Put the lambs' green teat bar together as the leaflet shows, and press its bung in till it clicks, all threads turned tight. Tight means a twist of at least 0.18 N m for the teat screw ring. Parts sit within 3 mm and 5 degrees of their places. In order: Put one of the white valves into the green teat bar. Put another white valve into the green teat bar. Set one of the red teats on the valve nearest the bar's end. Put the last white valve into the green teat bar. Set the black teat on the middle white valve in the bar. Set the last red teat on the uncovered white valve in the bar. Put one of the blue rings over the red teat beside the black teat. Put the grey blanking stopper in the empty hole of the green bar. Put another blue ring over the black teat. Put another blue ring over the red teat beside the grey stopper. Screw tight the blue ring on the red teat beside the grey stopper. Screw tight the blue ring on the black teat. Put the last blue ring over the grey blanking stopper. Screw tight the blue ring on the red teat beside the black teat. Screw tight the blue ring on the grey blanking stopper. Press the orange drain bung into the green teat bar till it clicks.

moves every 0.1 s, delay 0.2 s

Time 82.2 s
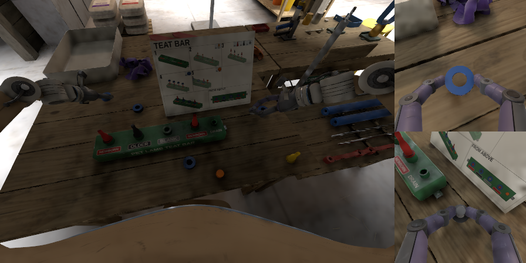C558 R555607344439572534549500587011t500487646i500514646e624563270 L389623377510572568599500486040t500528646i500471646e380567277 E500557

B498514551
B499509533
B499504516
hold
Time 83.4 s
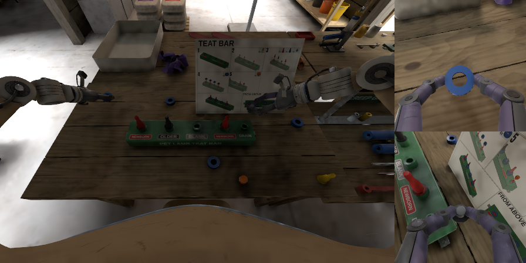C558 R552605346438572533547500588011t500487646i500514646e621563276 L394620373515572568598500479040t500528646i500471646e376566272 E500557

R466483506500492500500 L532477467500519500500
R464486502500492500500 L533477466500519500500
R463489497500493500500e479491519 L534476466499519499500
R465494490501493500500e484493514 L534476466499519499500
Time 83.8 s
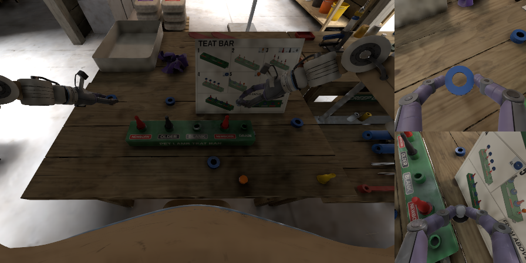C558 R539599349435572526538500593011t500487646i500514646e613560285 L407612361530572562590501456040t500528646i500471646e370563265 E500557

R467498484501493500500e486497510 L533476467500519499500
R470504479500494500500 L533476467500519500500
R473508475500494500500 L533476467499519500500
R476511473500494501500 L532477469499518500500
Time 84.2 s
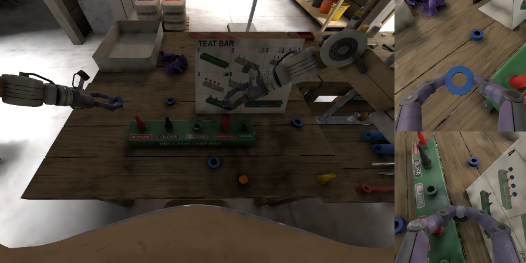C558 R524598344434572520528499596011t500487646i500514646e606558291 L420603347545572553575500434040t500528646i500471646e367559262 E500557

R477512473500494501500 L531479471500518499500
R479511478500495500500 L530484475500517499500
R481511482500496500500 L528491480500515500500
R483510488500497500500 L524502487499510500500
